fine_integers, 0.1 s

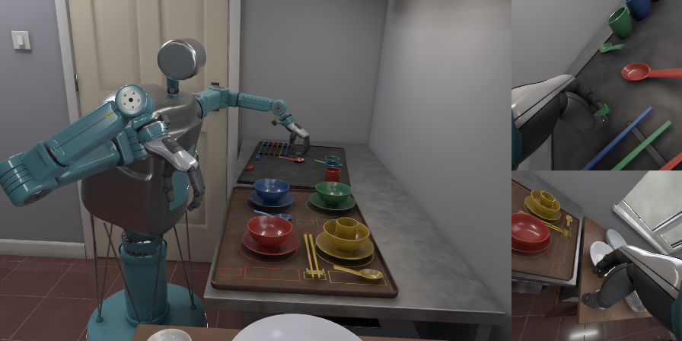R 331 -466 202, 0 0 -100, 94 -34 0, 48, tips 15 15 124, 21 78 126, 4 78 125. L 517 544 23, 0 0 -100, -99 10 0, 16, tips 15 -30 125, 21 -61 126, 4 -61 126. Base. Camera 609 -1213 553, -15 93 -34, 98 17 3
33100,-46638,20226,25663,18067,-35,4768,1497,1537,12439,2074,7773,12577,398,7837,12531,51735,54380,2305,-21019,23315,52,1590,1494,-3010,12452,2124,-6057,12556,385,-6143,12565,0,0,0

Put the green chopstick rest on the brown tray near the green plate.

33104,-46610,20234,25664,18065,-35,4800,1511,1512,12440,2078,7778,12574,403,7873,12526,51735,54380,2505,-21023,23313,54,31,1594,-4110,12152,2024,-5357,12356,384,-5881,12386,10,18,2
